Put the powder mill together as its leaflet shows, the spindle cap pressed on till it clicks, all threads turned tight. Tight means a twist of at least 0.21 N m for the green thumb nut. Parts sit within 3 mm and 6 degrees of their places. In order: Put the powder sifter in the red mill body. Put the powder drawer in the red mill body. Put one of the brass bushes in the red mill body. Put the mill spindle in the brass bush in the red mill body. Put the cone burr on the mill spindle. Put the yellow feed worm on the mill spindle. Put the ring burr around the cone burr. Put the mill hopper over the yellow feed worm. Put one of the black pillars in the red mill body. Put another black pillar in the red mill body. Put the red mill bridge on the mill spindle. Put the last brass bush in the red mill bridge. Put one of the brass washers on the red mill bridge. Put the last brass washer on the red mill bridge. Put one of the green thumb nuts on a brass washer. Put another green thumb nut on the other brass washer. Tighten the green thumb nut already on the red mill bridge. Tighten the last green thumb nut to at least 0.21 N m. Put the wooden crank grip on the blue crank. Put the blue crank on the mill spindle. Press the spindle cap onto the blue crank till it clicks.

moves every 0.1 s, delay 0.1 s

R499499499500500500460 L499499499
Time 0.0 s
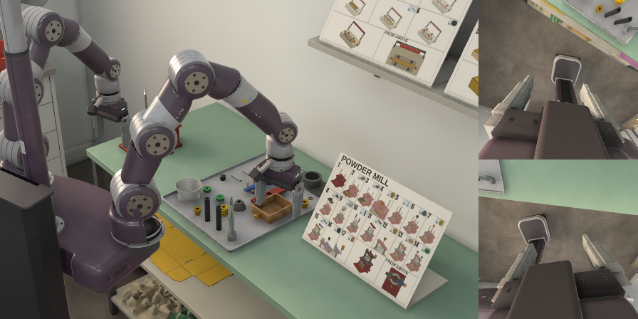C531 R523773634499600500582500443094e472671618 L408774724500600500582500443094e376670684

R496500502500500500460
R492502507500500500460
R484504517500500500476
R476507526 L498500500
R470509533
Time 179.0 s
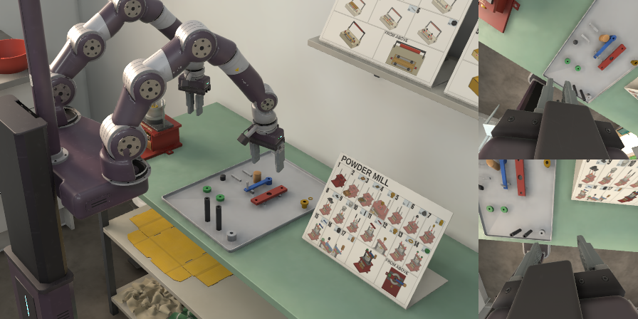C531 R520787710507599510581500441073e471680685 L464788793500600499590500456021e417685769

hold
hold
hold
hold
hold
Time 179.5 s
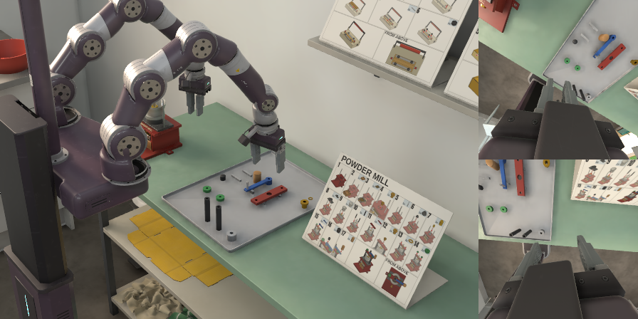C531 R520787709507599510581500441073e471680685 L465787792500600500590500456021e417685768

L499504495500502500513
L501510487500504500500
L503518478500508500500
L505526470500512499500
L505532463500514499500
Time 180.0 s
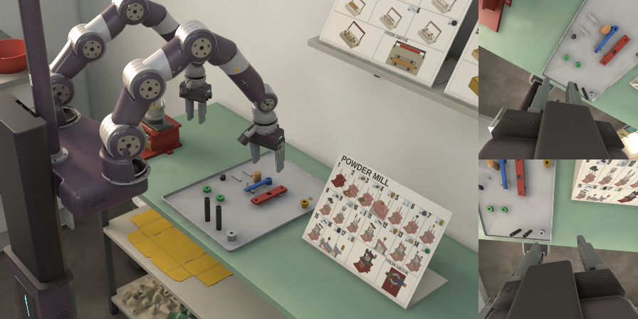C531 R520787709507599510581500441073e471680685 L466794786500600499586500448034e420687767

L505534460500515500500
L506535459500516500500
L506535460500515499500
L506536460499515499500
L506536460499516499500
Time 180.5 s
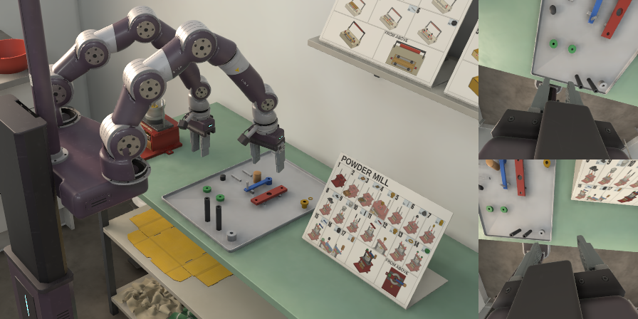C531 R520787709507599510581500441073e471680685 L470814762499600500566500425034e432699755

L506535460500516499500
L506534461500515499500
L505531465499513499500
L504525471499511499500
L503516480500508499500
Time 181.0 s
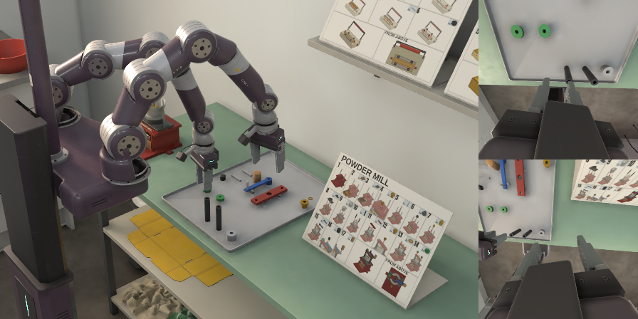C531 R520787709507599510581500441073e471680685 L473830745499600500547500412034e438711745

L501510488500505499500
L500505494
L499501498499501499500
hold
hold
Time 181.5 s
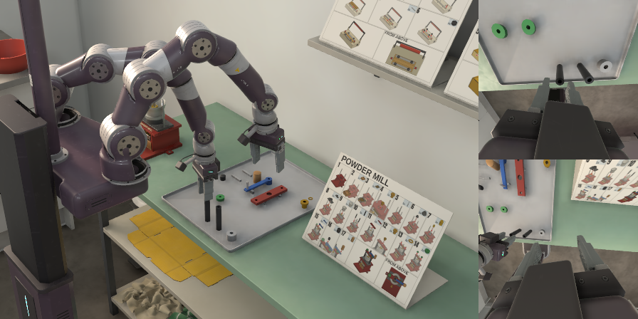C531 R520787709507599510581500441073e471680685 L473835740500600500540500409034e440716741

hold
L499504499
L498509498500501499500
L498515497
L498518497
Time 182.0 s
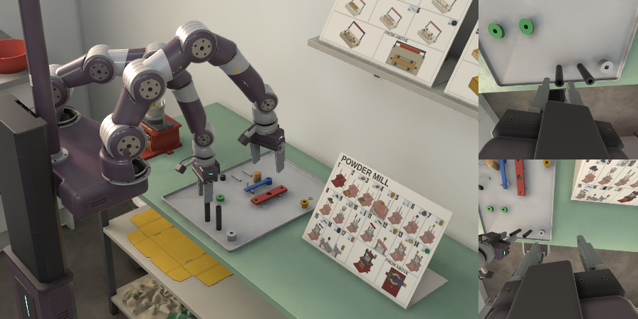C531 R520787709507599510581500441073e471680685 L473838739501600499540499408034e440717741

L498515498
L498510499
L498505500
L499501500500500499466
hold
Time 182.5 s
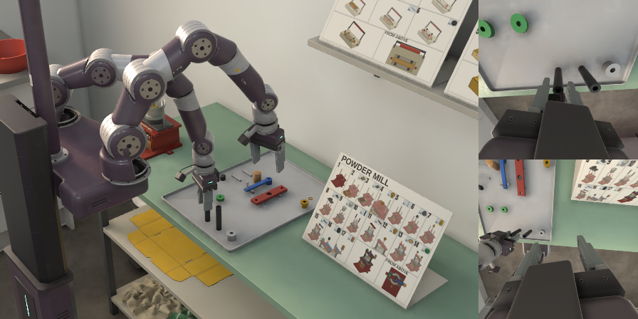C531 R520787709507599510581500441073e471680685 L473844738501600499540499408026e442724740

hold
hold
L498497500
L498491500
R498500500500500500461 L499483501500501500500
R494503501 L497471503500503500500
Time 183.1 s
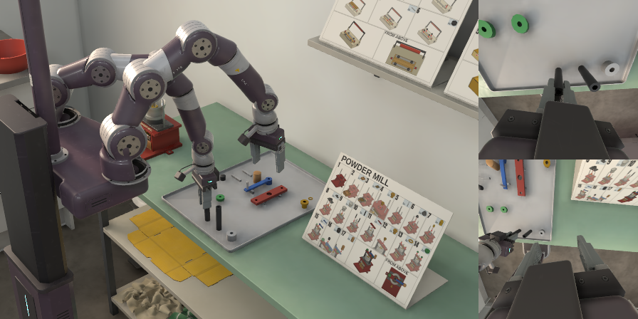C531 R520787709507599510581500441073e471680685 L473842738502600499540499408017e441722740

R490509504499500499500 L495459508500505500500
R483517507499500498500 L490457519500512501500
R477525510499500498500 L485459530500520501500
R473531512499500497500 L482460536500524501500
R470534513500500496500 L481461537501524501500
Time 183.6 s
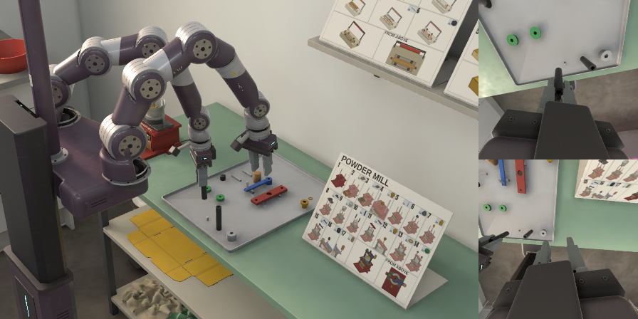C531 R513797712509599509581498441034e471684691 L469821748502600499518499402017e433701748

R468536513501500497500 L481461537501525501500
R468536513501500497500 L482461536501525501500
R468537514502500497500 L482460537500525501500
R468535515504500498500 L482461536500524501500
R468535515505500498500 L482460537501525500500
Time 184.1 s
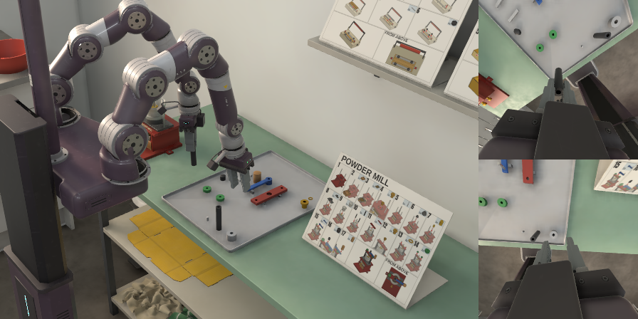C531 R499815719514599510581494441034e471692700 L461803765501600499477499403017e423687757

R468534515506500499500 L482461536501525500500
R472530513506499500500 L482460537501525501500
R478523510506499501500 L483462535501524501500
R485516506 L485466531500521501500
R490510503503500500500 L487472526500518501500
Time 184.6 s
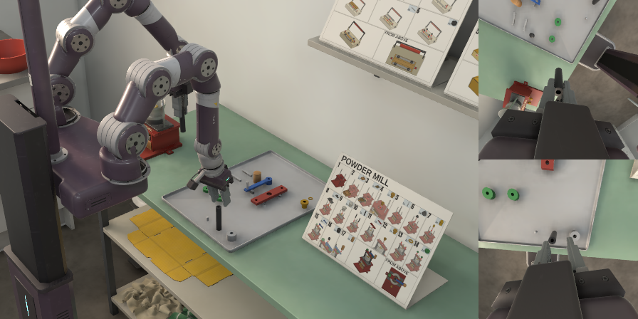C531 R484831726515597518581499441034e471706711 L452782785501600499437500422017e408675763

R495505502 L490479519501513500500
L493486512501508500500
hold
L499497501
L500499499500501500500
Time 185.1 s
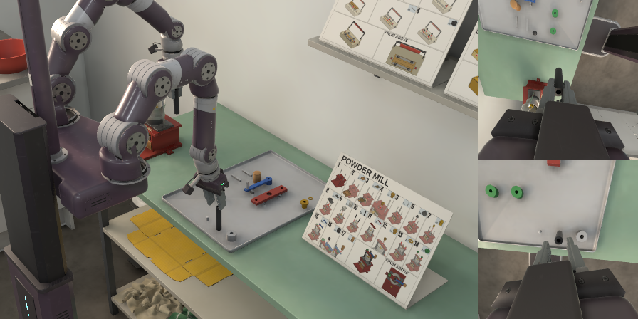C531 R482834727515597521581500441034e470709712 L448773794500600500422500437017e402672765

hold
L499499499500500500500
R499499499
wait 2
R500500498
L500499499
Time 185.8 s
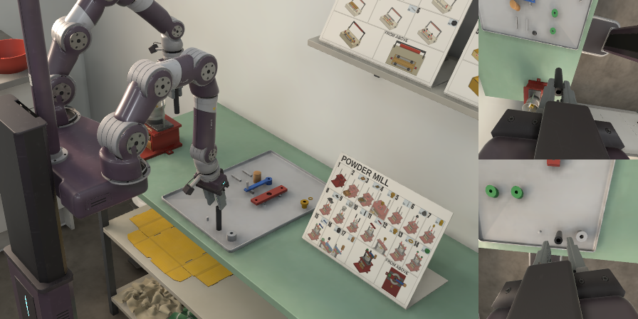C531 R482834727515597521581500441034e470709712 L448772794500600500422500437017e402672765

hold
hold
hold
R499503499
R499509500
R499515500
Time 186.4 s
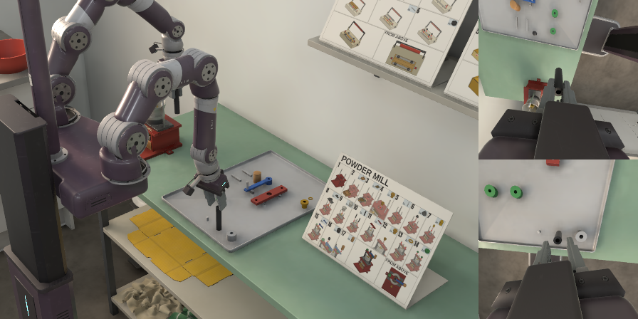C531 R482835727515597521581500441034e471710712 L449772794500600500422500437017e402672765

R499518499
R499515499
R499510499
R499504499
Re505501502
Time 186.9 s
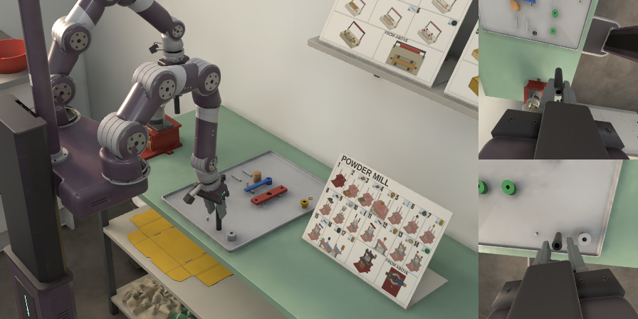C531 R482843727515597521581500441034e472718714 L449772794500600500422500437017e402672765

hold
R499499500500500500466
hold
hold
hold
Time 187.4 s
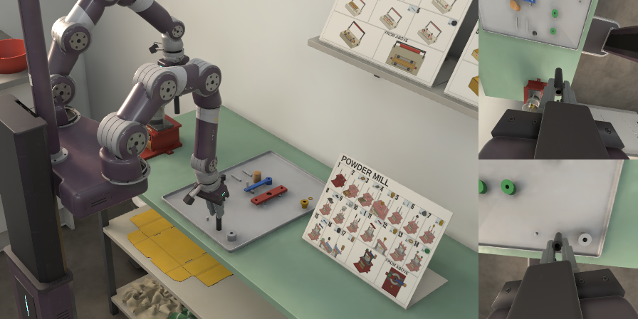C531 R482843727515597521581500441016e473718714 L449772794500600500422500437017e402672765

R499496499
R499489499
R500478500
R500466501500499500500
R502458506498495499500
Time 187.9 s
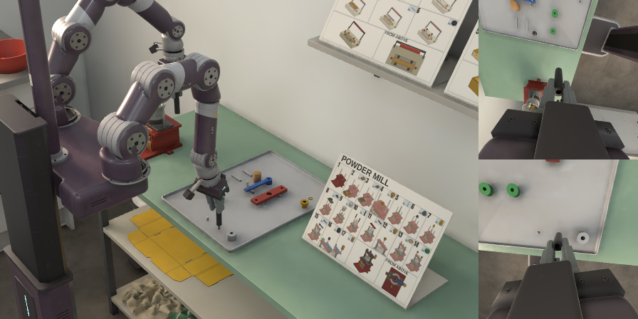C531 R482835727515597521581500441017e471710712 L449772794500600499422500437017e402672765

R506454513495489498500
R509452519494485497500
R510452521494483497500
R510452522495482498500
R509452522496482498500
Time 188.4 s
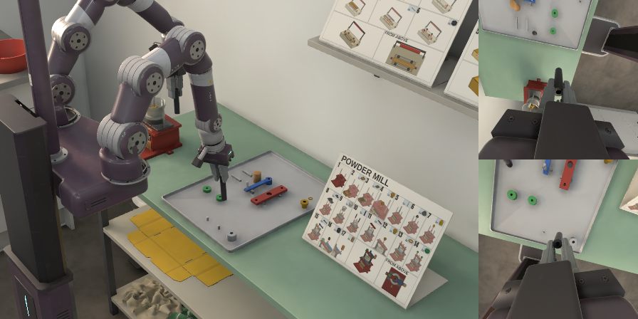C531 R487810736515598516593492465016e461689708 L449772794500600500422500437017e402672765

R509452523498482500500
R508452523501482502500
R507452523503482504500
R507452523504482505500
R507456522504483505500
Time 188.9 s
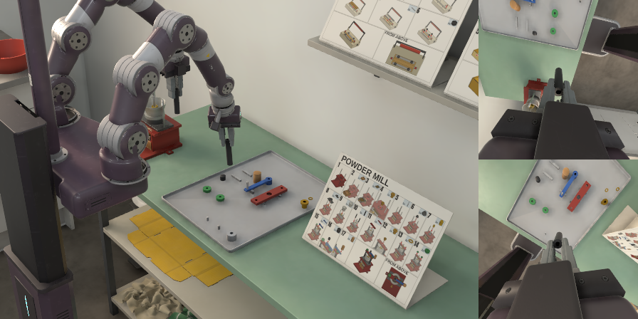C531 R491785748505598521600495497016e456678702 L449772794500600500422500437017e402672765

R506462519504485504500
R504471514503489503500
R503479509502492502500
R501488504501496501500
hold
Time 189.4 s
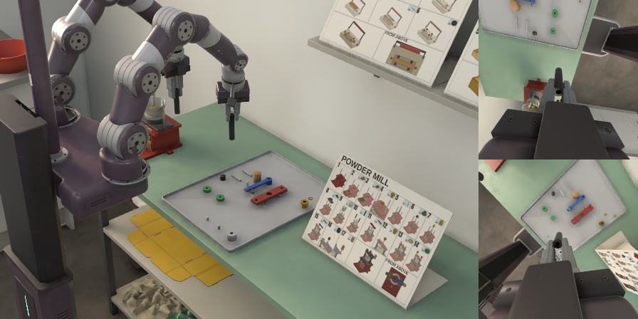C531 R494772755496597525599500515016e456676700 L449772794500600500422500437017e402672765

R499498500
hold
hold
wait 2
B501506500
B504517500
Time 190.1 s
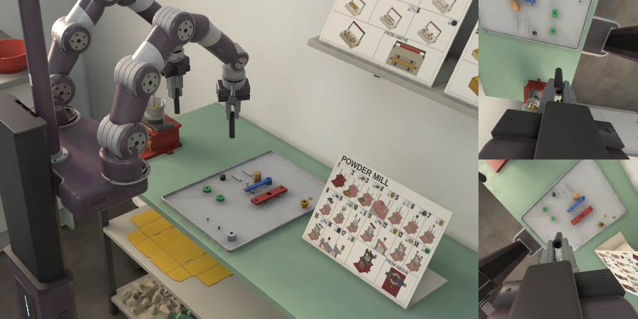C531 R494771755496597526599500515016e456675701 L449772794500600500422500437017e402672766

B507529499
B509539499
L496501506 B511548500
B514557500
B515562499
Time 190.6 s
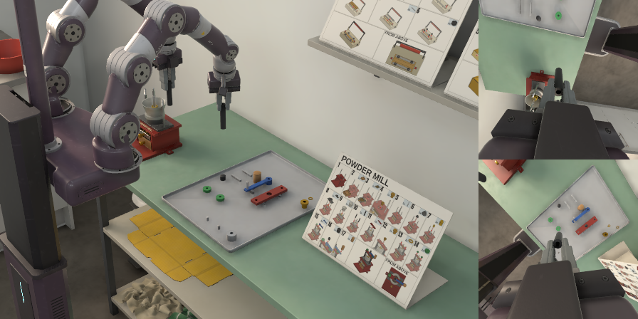C531 R484771776496597525599500515016e446676721 L439773815500600500422500437017e392672786

B515565499
B515565500
B515562500
B513557499
B512550499
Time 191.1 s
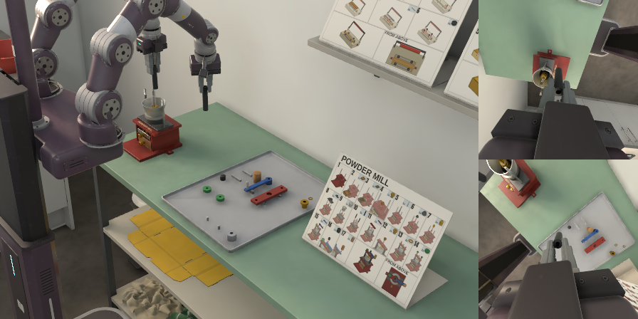C531 R470771804496597525599500515016e434675746 L425773843500600499422500438017e380672811

B510541500
B507531500
B504519500
hold
hold
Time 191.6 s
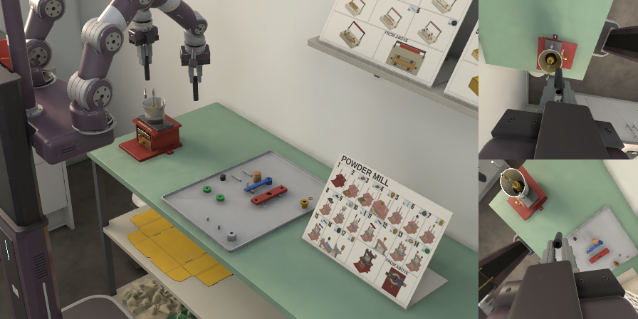C531 R463771820496597525599500515016e425675764 L418773859501600499422500438017e371672829

hold
hold
hold
L498501503
L497504506
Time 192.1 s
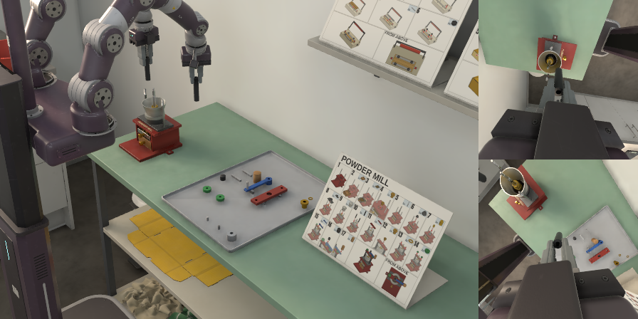C531 R463771819496597526599500515016e425675764 L418773858500600500422500438017e372672830

L496508510
L495516518
L493524527501500501500
L492526531
L492523528
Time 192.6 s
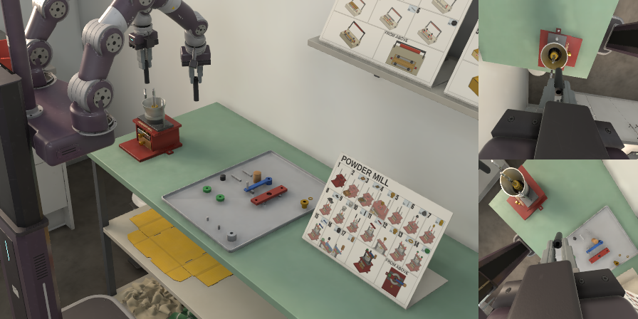C531 R463771819496597526599500514016e425675764 L416782870499600499422499438017e375679838

L494517520
L496510511
L498503504
hold
hold
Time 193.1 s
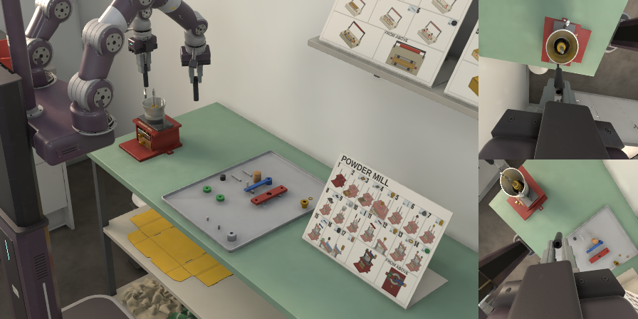C531 R463771819496597526599500515016e425675764 L414788876499600500422499438017e376683843

hold
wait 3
L499499499
hold
L499500499
L498501500
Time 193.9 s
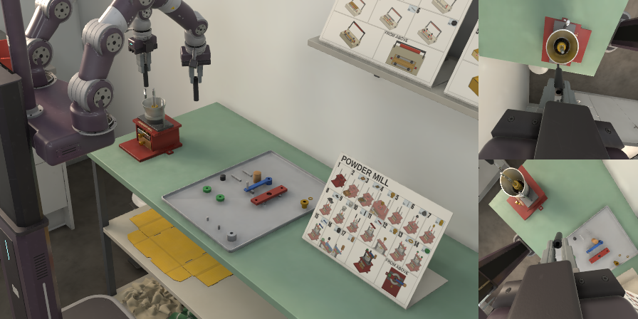C531 R463771819496597526599500515016e425675764 L414788876499600500422500438017e376683843

L497502501
L497503502
L497503502501500500500
L496503501
L496503501
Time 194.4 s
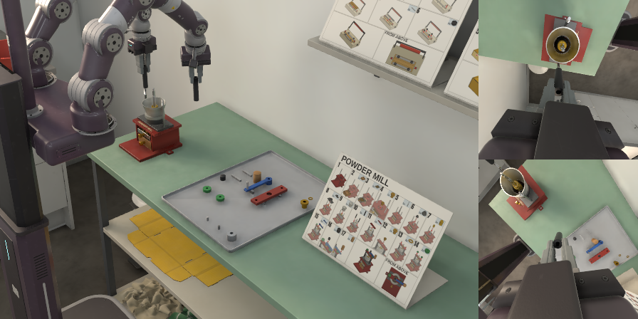C531 R463771819496597525599500515016e425675764 L413790877499600501422500438017e376684844

L498503501
L499503500
L499503499
L499503499
L499503499
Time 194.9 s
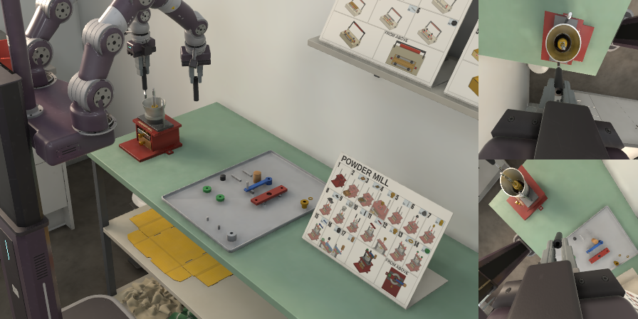C531 R463771819496597525599500515016e425675764 L413792878499600501422500438017e377685845

L499503499
L499503499
L499504499
hold
hold
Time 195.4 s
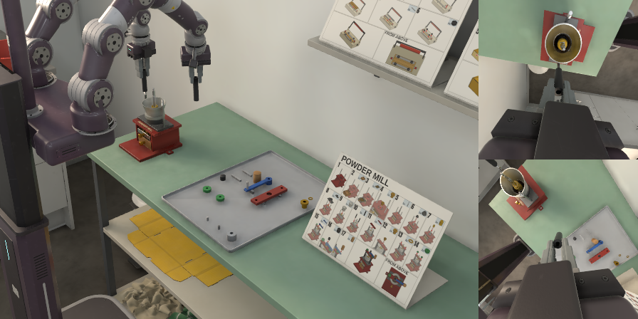C531 R463771819496597526599500515016e425675764 L413794878499600501422500438017e377686846

hold
L499505499
L499512499
L499518499
L499521499
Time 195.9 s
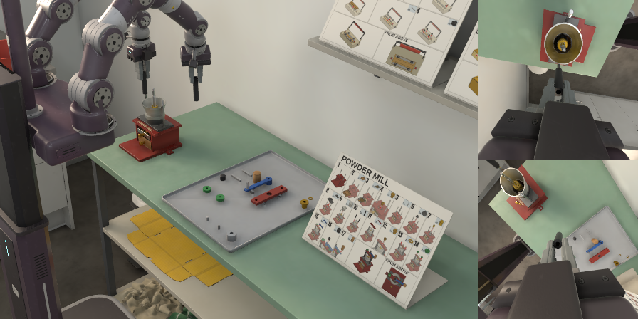C531 R463771819496597526599500515016e425675764 L413798878499600501422500438017e379689847

L499523499
L499522499
L499522499501500500500
L499522499
L499522499
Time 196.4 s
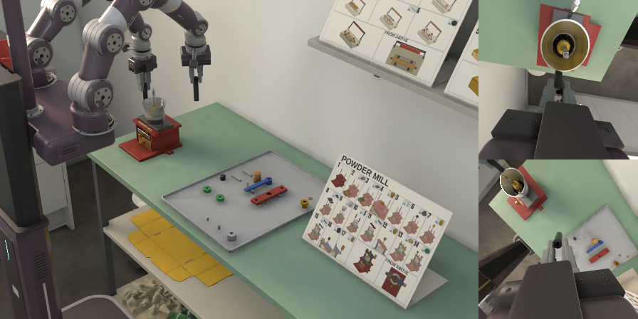C531 R463771819496597526599500515016e425675764 L413809878499600501422500438017e382695850

L499520500
L499516499
L499511499
hold
L499500499500500500510
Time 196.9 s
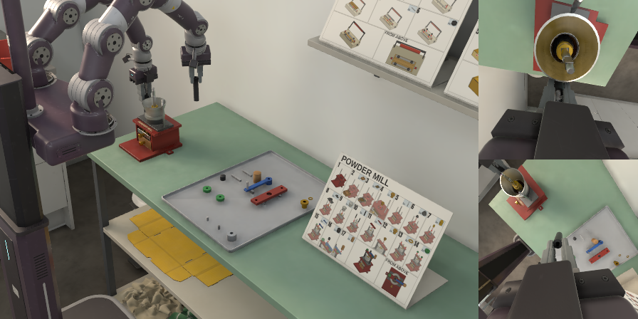C531 R463771819496597526599500515016e425675764 L413819878499600501422500438017e385703853

L499500499500500500509
hold
hold
L500497500
L500491499
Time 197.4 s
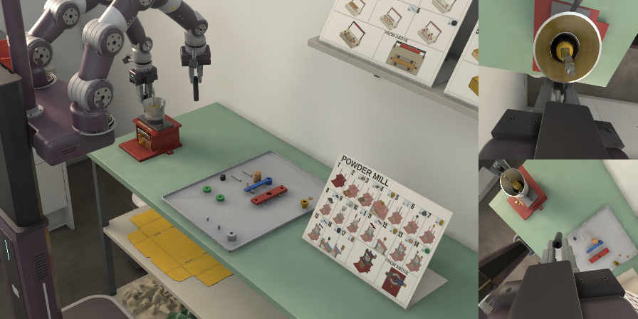C531 R463771819496597525599500515016e425675764 L413819878499600501422500438026e385703853

R499499499 L499483499
R494501504500498500500 L499469500499498499500
R488504510501495500500 L498456502497495497500
R479508520501491500500 L497451505492488493500
R471512529501487500500 L495449508488482488500
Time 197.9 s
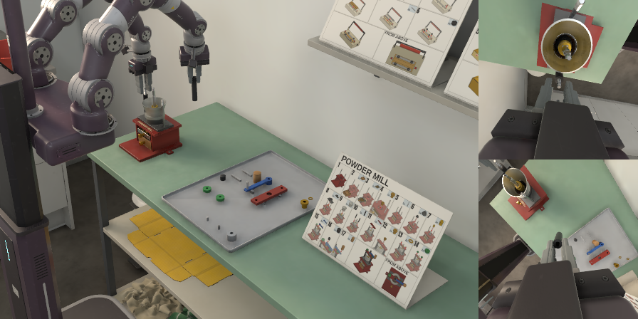C531 R461772822495597525598500518016e425676766 L413807878501600500424501435026e381694850

R465514536501484500500 L495451511487478484500
R462516539502483501500 L496454513487477483500
R462516539502483501500 L497469512489480484500
R463516537502483501500 L498485508492485487500
R467514533502485501500 L499500504496492493500
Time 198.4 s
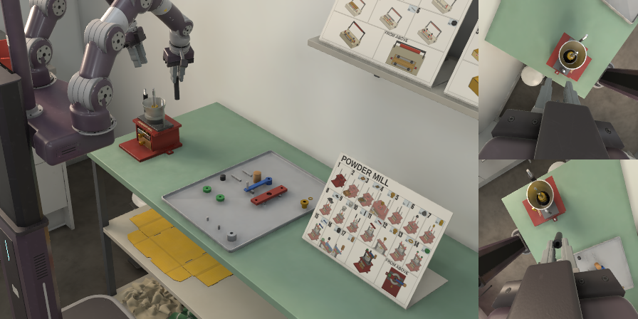C531 R444780840488596524590501544016e422684779 L411784884530594484452501412026e365682852

R473511527502488501500 L499508500
R481507519502491501500 L500507498
R488504511502494501500
R494501504
hold
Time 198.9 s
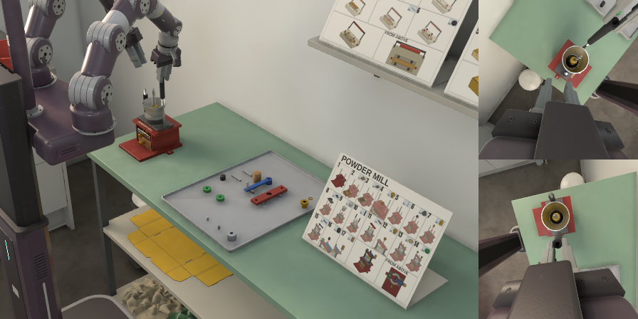C531 R431787854481596523578501562016e418692789 L411786886537592483458500409026e363684854

hold
hold
R500499499
hold
L500499498
R501499498
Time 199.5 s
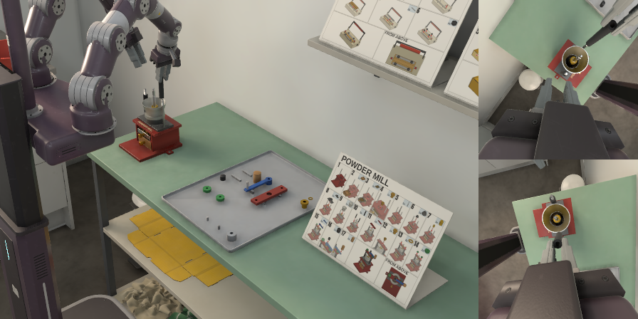C531 R431787854481595523578500562016e418692789 L411786886537592483458500409026e363684854

hold
R500499499
hold
hold
hold
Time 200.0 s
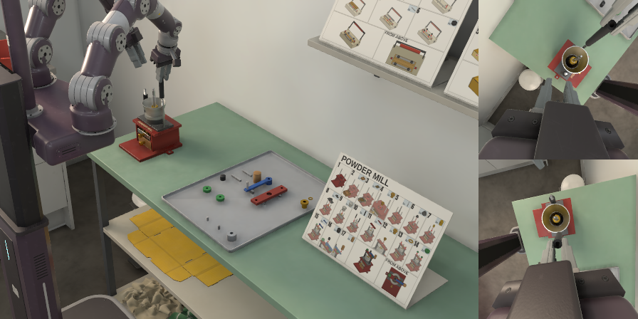C531 R431787855481595523578500562016e418692789 L411786885537592483458500409026e363684854

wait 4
R500499497
R501499496499500499500
R501499495498500499500
R501500495498500499500
R501501495498500499500
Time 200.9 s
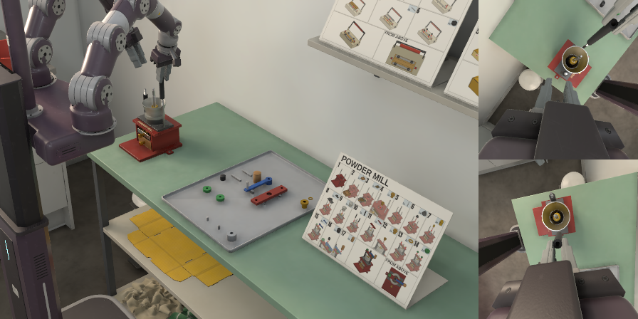C531 R432787854482596521578501562016e418692789 L411786885537592483458500409026e363684854

R500503496
R500504498
R500505499
R500505498
R500504498
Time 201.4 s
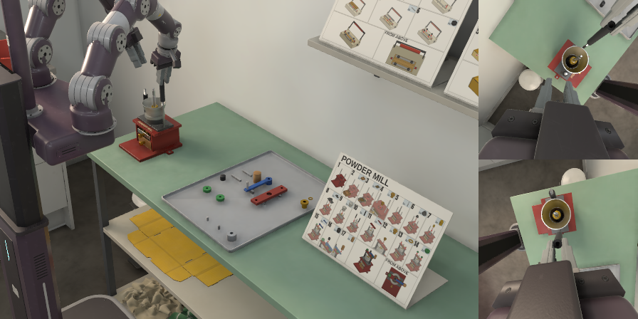C531 R432789853483597520578501562016e419693790 L411786885537592483458500409026e363684854

R500503498
hold
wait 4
R499499498
hold
hold
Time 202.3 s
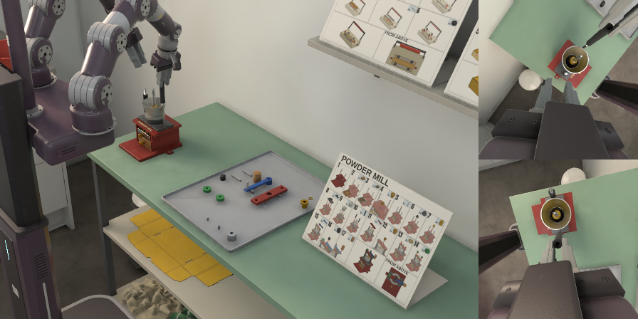C531 R432790853483596520578501562016e419694790 L411786885537592483458500409026e363684854

R500499498
hold
R500500498
R500504498
R500510498
R500517498
R499521498
R499527497
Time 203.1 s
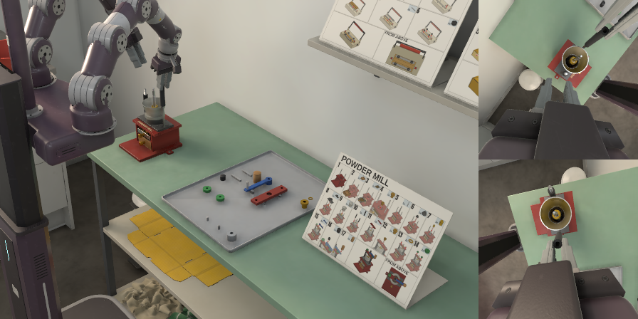C531 R432794853483596520578501562016e420697792 L410786885537592483458500409026e363684854

R499527499
R500524498
R499522497
R499522497
R499521498
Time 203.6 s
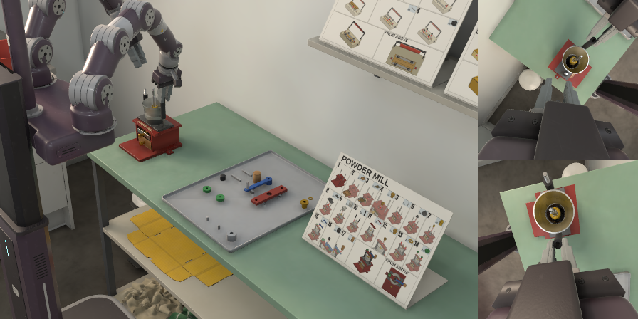C531 R432808853483597520578501562016e421704795 L411786886537592483458500409026e363684854

R499517498
R500511498
R500505498
R499501498500501500510 L500499498
hold
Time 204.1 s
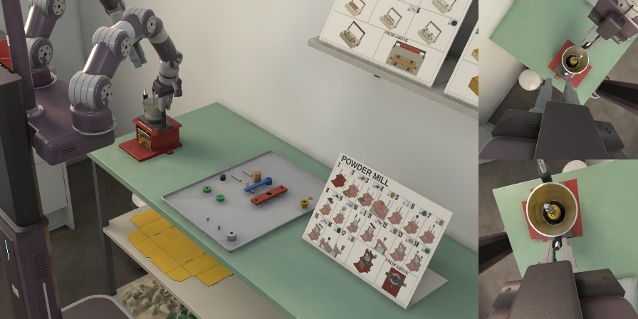C531 R432815853483597520578501562016e422710797 L411786886537592483458500409026e363684854

hold
hold
R501498499
R500492499
R501484497
